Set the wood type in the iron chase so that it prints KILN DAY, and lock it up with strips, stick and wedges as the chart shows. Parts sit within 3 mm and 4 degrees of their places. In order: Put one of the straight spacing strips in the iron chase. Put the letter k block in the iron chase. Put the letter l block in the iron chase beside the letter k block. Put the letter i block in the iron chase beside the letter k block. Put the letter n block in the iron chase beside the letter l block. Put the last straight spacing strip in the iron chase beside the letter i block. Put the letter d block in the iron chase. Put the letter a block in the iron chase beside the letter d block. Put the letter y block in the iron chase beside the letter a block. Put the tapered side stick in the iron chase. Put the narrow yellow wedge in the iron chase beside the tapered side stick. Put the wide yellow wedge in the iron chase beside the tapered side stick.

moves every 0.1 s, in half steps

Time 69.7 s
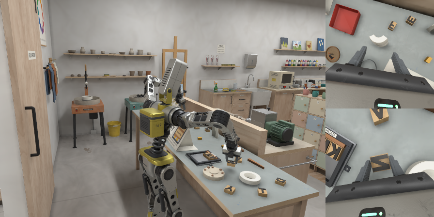C513 R623673601519590539590500456049e579580533 L553626794529586543550525417070e473557746

R475474542494482493500
R461476566492474492500
R452484580494470493500
R452490586495468496500
R452494586494468498500
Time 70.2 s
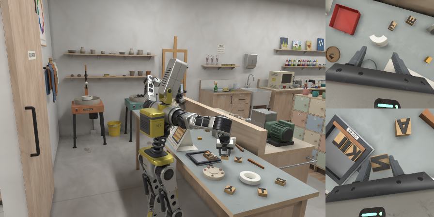C513 R614668616517591538597493475049e584591533 L553626794529586543550525417070e473557746

R451496588496468498500
R451498588498468499500e538650554
R450500585499466502500e538628573
R446504583500466504500
R442506579501466507500
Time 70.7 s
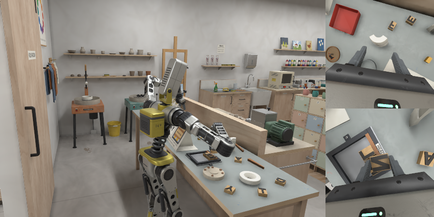C513 R599668641503592540599493509049e594627548 L553626794529586543550525417070e473557746

R441508575503468508500
R446512564505470509500
R452516551505474509500
R466518533504482506500
R481518518502490505500
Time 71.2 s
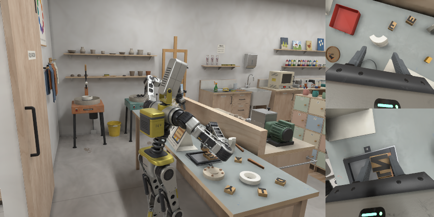C513 R586671656487590541594499533049e597640564 L553626794529586543550525417070e473557746

R493512506503494503500
R497504501
hold
R500500500
R500502500
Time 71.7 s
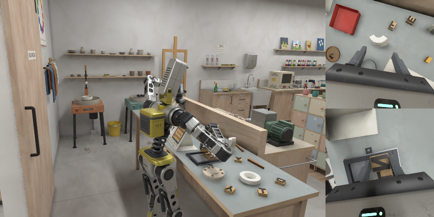C513 R585673657484590542593500536049e597641564 L553626794529586543550525417070e473557746

R500512500498500499500
R500522500
R502518494
R505508489
R505502489
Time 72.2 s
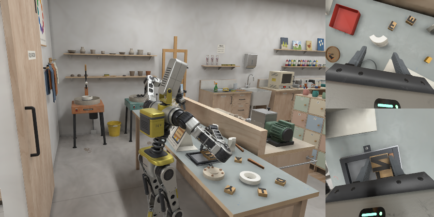C513 R586676656485590541593500536049e596641563 L553626794529586543550525417070e473557746

hold
R500508500
R500514500
R502514501
R506512502
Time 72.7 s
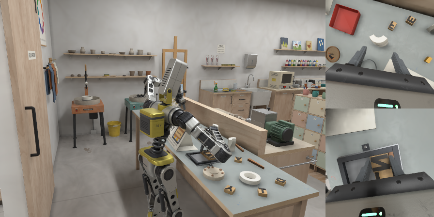C513 R586679655485590541593500536049e595641562 L553626794529586543550525417070e473557746

R506510502
hold
hold
R500500500
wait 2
R500500500500500500510
R500500500500500500505
